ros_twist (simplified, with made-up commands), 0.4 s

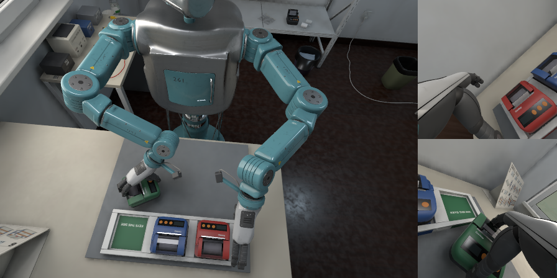R 543 -127 75, 4 -7 -100, 49 -87 8, 96, tips 15 -12 123, 21 111 120, 4 110 124. L 689 193 163, 4 -1 -100, -100 2 -4, 96, tips 15 28 113, 21 -122 113, 4 -122 115. Base. Camera 789 97 830, -52 0 -85, -7 100 4

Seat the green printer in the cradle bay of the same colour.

right_twist: {linear: {x: 0.154, y: -0.020, z: 0.056}, angular: {x: -0.26, y: -0.26, z: 1.15}}
right_gripper: {position: 0.092}
right_thumb: {thumb_x: 0.000, thumb_y: 0.000, thumb_z: 0.000}
right_index: {index_x: 0.000, index_y: 0.000, index_z: 0.000}
right_middle: {middle_x: 0.000, middle_y: 0.000, middle_z: 0.000}
left_twist: {linear: {x: 0.000, y: 0.000, z: 0.000}, angular: {x: 0.00, y: 0.00, z: 0.00}}
left_gripper: {position: 0.096}
left_thumb: {thumb_x: 0.000, thumb_y: 0.000, thumb_z: 0.000}
left_index: {index_x: 0.000, index_y: 0.000, index_z: 0.000}
left_middle: {middle_x: 0.000, middle_y: 0.000, middle_z: 0.000}
cmd_vel: {linear: {x: 0.000, y: 0.000}, angular: {z: 0.000}}
